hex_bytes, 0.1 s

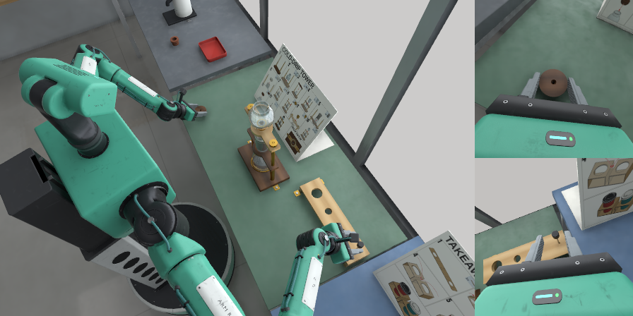R 291 1028 257, 74 66 16, 21 1 -98, 44. L -280 1193 954, 54 67 51, 68 1 -73, 56. Base. Camera 1215, -7 87 49, 100 8 0

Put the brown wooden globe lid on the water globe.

80080080080080080099083A7FA7CC80080080090A800800800
